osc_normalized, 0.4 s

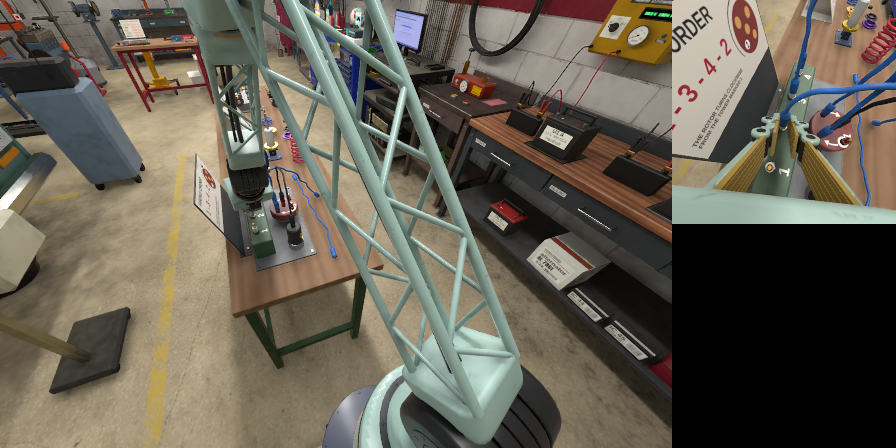R 813 230 969, 60 10 -79, 16 -99 0, 17. Camera 55 181 1585, 65 -25 -72, -36 -93 0

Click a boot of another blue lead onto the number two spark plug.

[0.004, 0.002, -0.123, 0.000, 0.000, 0.000, 0.91]
